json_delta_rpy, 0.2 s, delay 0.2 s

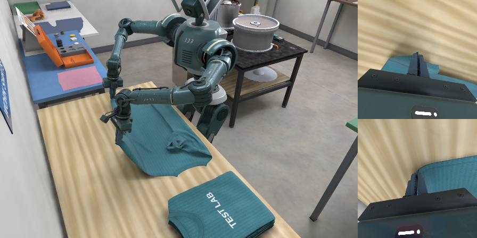R 452 -258 862, 16 0 -99, -99 6 -15, 5. L 581 253 970, 24 1 -97, 6 -100 0, 4. Base. Camera 789 1113 1751, -40 -68 -61, -87 49 2

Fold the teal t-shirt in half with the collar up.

{"right": {"position": {"x": -7.7, "y": -0.2, "z": 2.6}, "rotation": {"roll": 0.2, "pitch": -1.0, "yaw": 0.0}, "grip": 0.06}, "left": {"position": {"x": -23.4, "y": 0.6, "z": 13.0}, "rotation": {"roll": 0.0, "pitch": 1.4, "yaw": -0.5}, "grip": 0.06}}
